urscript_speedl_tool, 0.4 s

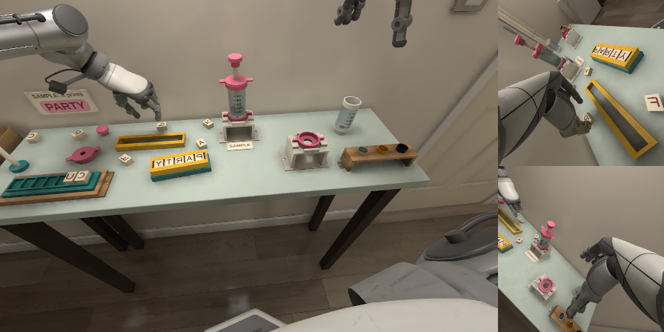R 193 111 405, 0 100 0, -35 0 94, 104, tips 9 -10 133, 25 112 135, 7 113 135, -11 113 131. L -293 366 518, -5 96 26, -100 -6 3, 26, tips 14 -22 134, 16 -80 135, 7 -47 80, -11 -43 71. Base. Camera 448, 0 75 66, 100 0 0

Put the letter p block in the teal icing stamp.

speedl(in_tool([-0.001, 0.000, 0.000, 0.00, 0.00, 0.00]), a=5) # right
rq_move(0) # right
set_thumb([0.000, 0.000, 0.000]) # right
set_index([0.000, 0.000, 0.000]) # right
set_middle([0.000, 0.000, 0.000]) # right
set_ring([0.000, 0.000, 0.000]) # right
speedl(in_tool([-0.066, -0.024, 0.058, -0.02, -0.02, -0.44]), a=5) # left
rq_move(192) # left
set_thumb([0.000, 0.000, 0.000]) # left
set_index([0.000, 0.000, 0.000]) # left
set_middle([0.000, 0.000, 0.000]) # left
set_ring([0.000, 0.000, 0.000]) # left
set_base([0.000, 0.000, 0.000])
